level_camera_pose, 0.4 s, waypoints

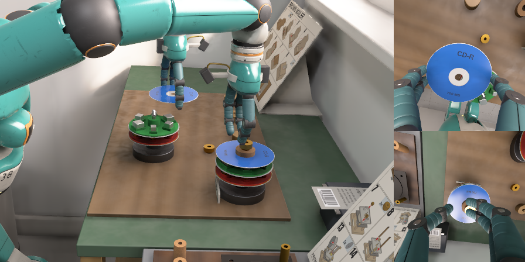R 102 402 857, 0 100 0, -22 0 98, 23, tips 0 -20 146, 12 20 146, -12 19 146. L -36 427 1120, 1 100 1, 24 1 -97, 114, tips 0 65 146, 12 -65 147, -12 -65 148. Base. Camera 567, 2 43 90, 100 -5 0
R525601464500600500478500598023t500500500i500500500m500500500 L491607530501600501524501403114t500500500i500500500m500500500 B500500500

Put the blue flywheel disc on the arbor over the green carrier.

Ri500500501 L482605514500600500524500403099t500492501i500507502m500506501
